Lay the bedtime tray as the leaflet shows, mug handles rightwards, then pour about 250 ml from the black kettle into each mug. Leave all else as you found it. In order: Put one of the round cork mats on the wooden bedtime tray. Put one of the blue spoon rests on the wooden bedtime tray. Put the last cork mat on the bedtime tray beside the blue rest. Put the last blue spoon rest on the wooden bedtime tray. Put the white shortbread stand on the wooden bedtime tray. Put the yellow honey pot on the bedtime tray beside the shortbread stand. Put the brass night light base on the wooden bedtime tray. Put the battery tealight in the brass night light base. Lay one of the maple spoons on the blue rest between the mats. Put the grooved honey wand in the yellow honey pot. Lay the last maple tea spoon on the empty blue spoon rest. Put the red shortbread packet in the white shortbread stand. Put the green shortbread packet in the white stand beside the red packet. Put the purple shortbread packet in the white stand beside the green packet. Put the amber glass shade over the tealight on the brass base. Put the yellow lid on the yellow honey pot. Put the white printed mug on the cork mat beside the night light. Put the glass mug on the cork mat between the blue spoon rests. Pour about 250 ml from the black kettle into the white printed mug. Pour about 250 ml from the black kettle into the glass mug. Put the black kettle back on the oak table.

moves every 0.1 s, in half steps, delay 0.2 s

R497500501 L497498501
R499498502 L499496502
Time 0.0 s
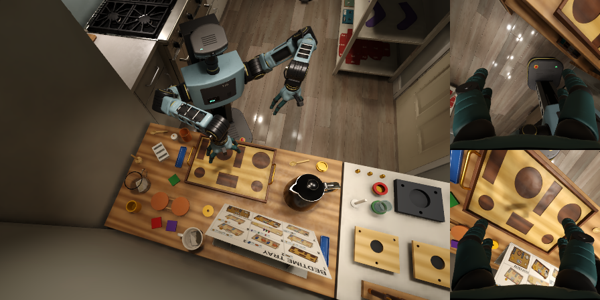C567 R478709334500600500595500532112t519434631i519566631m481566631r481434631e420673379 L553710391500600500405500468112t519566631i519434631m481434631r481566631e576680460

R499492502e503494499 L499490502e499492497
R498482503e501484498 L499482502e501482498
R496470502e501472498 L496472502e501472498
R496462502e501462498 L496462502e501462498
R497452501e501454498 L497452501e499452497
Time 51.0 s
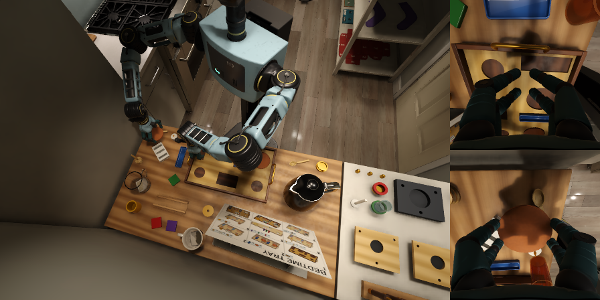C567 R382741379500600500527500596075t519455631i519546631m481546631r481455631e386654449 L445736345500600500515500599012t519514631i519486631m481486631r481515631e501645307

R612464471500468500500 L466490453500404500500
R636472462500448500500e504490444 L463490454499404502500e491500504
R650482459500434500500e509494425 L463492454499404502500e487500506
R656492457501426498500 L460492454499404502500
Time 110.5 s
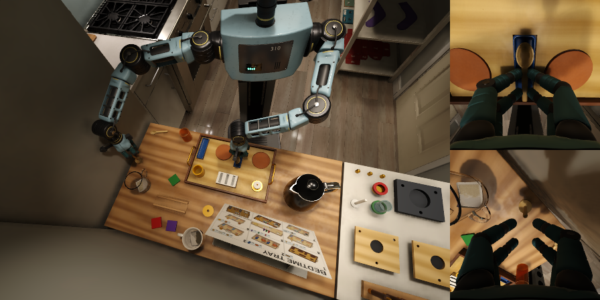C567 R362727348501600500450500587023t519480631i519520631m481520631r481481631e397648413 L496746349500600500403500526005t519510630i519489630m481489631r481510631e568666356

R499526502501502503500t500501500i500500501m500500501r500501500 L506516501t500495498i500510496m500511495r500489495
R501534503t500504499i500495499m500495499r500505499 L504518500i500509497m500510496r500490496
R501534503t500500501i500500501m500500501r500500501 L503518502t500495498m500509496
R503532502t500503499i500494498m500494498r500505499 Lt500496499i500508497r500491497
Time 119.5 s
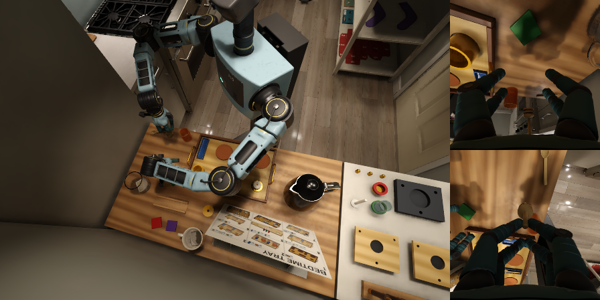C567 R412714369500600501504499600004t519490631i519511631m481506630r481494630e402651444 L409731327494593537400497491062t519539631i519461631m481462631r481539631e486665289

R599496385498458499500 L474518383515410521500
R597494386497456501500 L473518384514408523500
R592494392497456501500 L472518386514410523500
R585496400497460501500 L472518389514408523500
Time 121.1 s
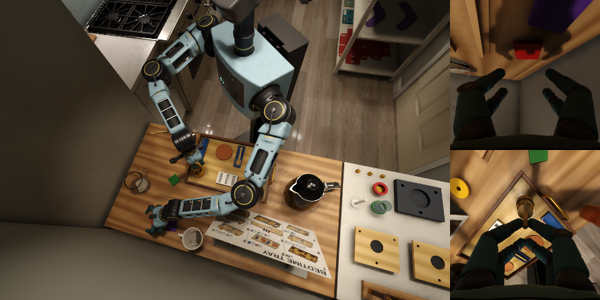C567 R447718328500600500452500588004t519490631i519511631m481506630r481494630e418655398 L393741266429569488517500401062t519539631i519461631m481462631r481539631e503674283

hold
R501498506 L502498504
R500500507
hold
R499500506
hold
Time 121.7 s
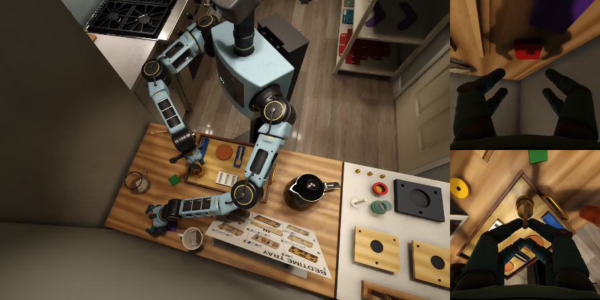C567 R447718328500600500452500588004t519490631i519511631m481506630r481494630e418655399 L393741266429569488517500401062t519539631i519461631m481462631r481539631e502674283

hold
hold
R501514503
R503532502498498499500
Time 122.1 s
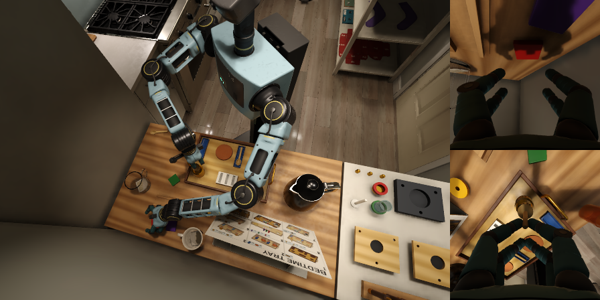C567 R446718329500600500452500588004t519490631i519511631m481506630r481494630e417655399 L393741266429569488517500401062t519539631i519461631m481462631r481539631e503674283

R503548502
R502556504
R501554503500498500500
R501548503
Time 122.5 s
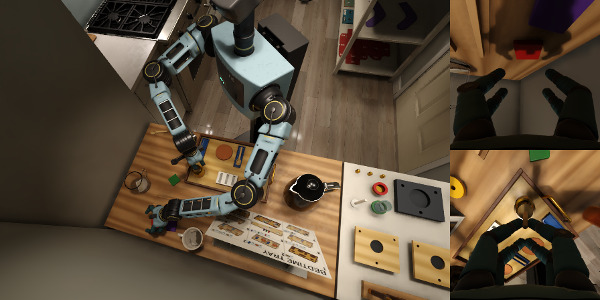C567 R447725329500600500451500587004t519490631i519511631m481506630r481494630e418658399 L393741266429569488517500401062t519539631i519461631m481462631r481539631e502674283

R501538503
R501528503
R501518503
hold
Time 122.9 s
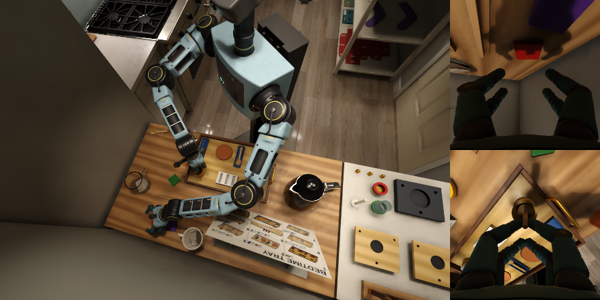C567 R447732329500600500451500587004t519490631i519511631m481506630r481494630e419661399 L393741266429569488517500401062t519539631i519461631m481462631r481539631e502674283

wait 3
Rt500503499i500494498m500497499r500503499
R501496503t500501500i500501500m500501500r500501500
R501494503t500498500i500502500m500502500r500498500
R501490503t500496500i500504500m500504500r500496500
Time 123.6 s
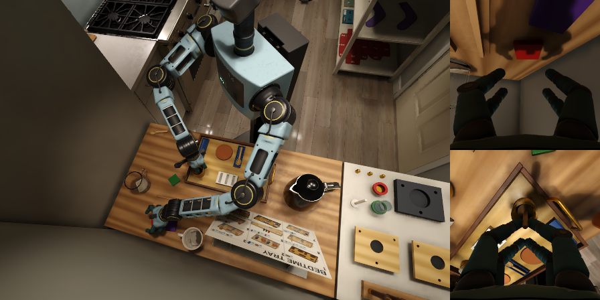C567 R447733329500600500451500587005t519490632i519511631m481506630r481494630e419662399 L393741266429569488517500401062t519539631i519461631m481462631r481539631e502674283

R499474506t500492499i500506499m500507500r500492500 L504504500500498500500
R493458512500502500500t500498499i500502499m500503500r500496500 L508512498500496500500
R470456538500508500500t500495500i500504500m500508501r500492501 L510518499
R441466565500514500500t500497500i500502500 L507518500e492502505
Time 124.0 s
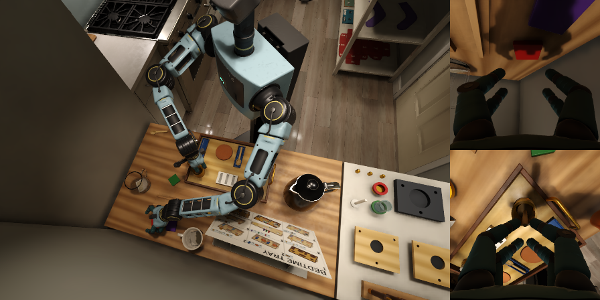C567 R446731329500600500451500587015t519485631i519516631m481511630r481489631e419661399 L393742266429569488517500402062t519539631i519461631m481462631r481539631e503674283

R415480591500520500500
R399492607500524500500m500503500r500497500
R391500616500526500500
R389504619501530498500
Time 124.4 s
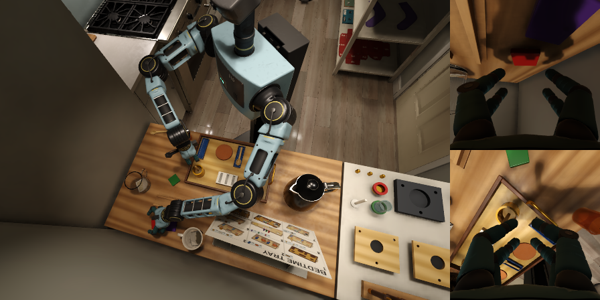C567 R437726339500600499458501591020t519482631i519518631m481517631r481483631e412658408 L394744265429569487519500402062t519539631i519461631m481462631r481539631e502675283

R390506620503532499500
R390508620503536499500 L502498504
R390514620502540501500
R391524619502542501500
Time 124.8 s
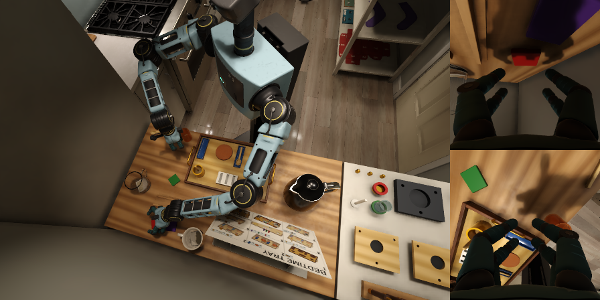C567 R418726358500600499474501596021t519481631i519518631m481518631r481482631e404656429 L394745265429569487519500402062t519539631i519461631m481462631r481539631e502674283

R395544614500534500500
R402564606
R411578595
R424582585502504501500
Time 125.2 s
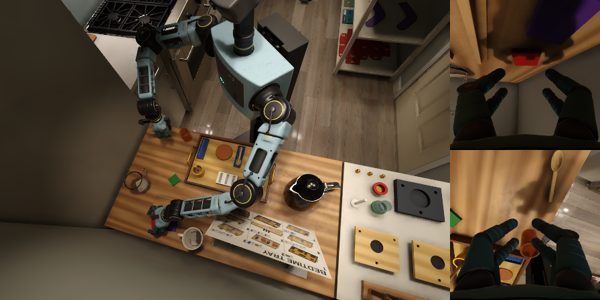C567 R398733378501600499496501600021t519481631i519518631m481518631r481482631e404657452 L394744266429569487519500402062t519539631i519461631m481462631r481539631e502674283

R445574562
R465560542
R483538520
hold
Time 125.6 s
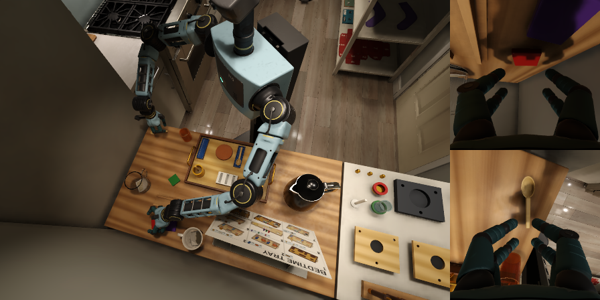C567 R388744389501600500497500600021t519481631i519518631m481518631r481482631e405659458 L394745266429569487519500402062t519539631i519461631m481462631r481539631e502674283

hold
R502500501
hold
hold
hold
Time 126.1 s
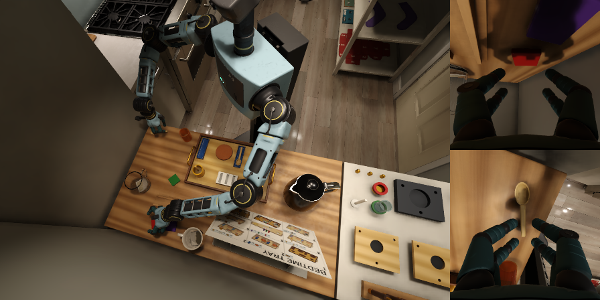C567 R386748391500600500497500600021t519481631i519518631m481518631r481482631e406661458 L394745266429569487519500402062t519539631i519461631m481462631r481539631e502674283

hold
R503498499 L502498504
hold
hold
R503498499
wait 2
R501514498500498500500 L504514500
R500530496 L507530500
R500540496 L507540500498500499500
R501538498502498501500t500505500i500495500m500495500r500505500e499512478 L506536499t500494500i500506500m500506500r500494500
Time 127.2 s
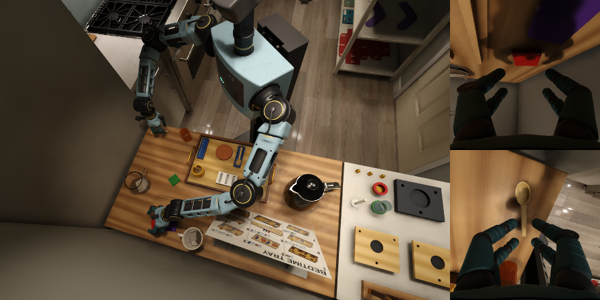C567 R386748390500600500497500600021t519481631i519518631m481518631r481482631e406661458 L394745266429569487519500402062t519539631i519461631m481462631r481539631e502675283

R503526499 L504526500t500498500i500502500m500502500r500498500
R502514501t500505500i500495500m500495500r500505500 L503514502t500495499i500508499m500508499r500492499
Rt500505500i500495500m500495500r500505500 Lt500495500i500505500m500505500r500495500
Rt500505500i500495500m500495500r500505500 Li500505500m500505500r500495500
